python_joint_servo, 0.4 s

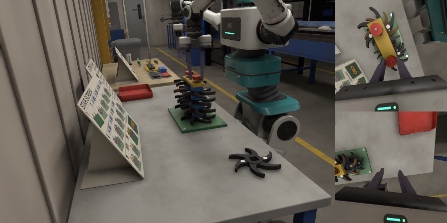R joints 141 67 -118 129 -64 94 75, 317 -277 1052, 0 0 -100, -29 -96 0, 52. L joints 136 27 -121 121 -56 66 151, 340 97 1013, 0 0 -100, -97 26 0, 38. Torso joints 360. Base. Camera 657 1160 1272, -16 -92 -35, -98 20 -8
right.servo_j([2.454, 1.175, -2.068, 2.255, -1.120, 1.635, 1.301])
right.gripper.move(0.052)
left.servo_j([2.368, 0.464, -2.109, 2.108, -0.983, 1.158, 2.632])
left.gripper.move(0.038)
torso.move(0.360)
base.move(0.000, 0.000, 0.000)

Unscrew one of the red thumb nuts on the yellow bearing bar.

right.servo_j([2.454, 1.175, -2.068, 2.254, -1.120, 1.635, 1.300])
left.servo_j([2.365, 0.468, -2.108, 2.108, -0.986, 1.162, 2.615])
left.gripper.move(0.047)
